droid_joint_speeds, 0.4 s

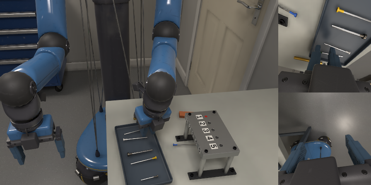R joints 8 24 83 0 -108 -8, 571 -283 77, 0 0 -100, 0 -100 0, 94. L joints -20 28 69 8 -111 32, 515 25 45, -26 -5 -96, 18 -98 0, 20. Torso joints 673. Camera 1004 -116 595, -77 18 -61, 21 98 1

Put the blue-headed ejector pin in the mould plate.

[0.00, 0.00, 0.00, 0.00, 0.00, 0.00, 0.00, -0.01, 0.10, -0.17, -0.32, -0.01, -1.24, 0.78, 0.000]
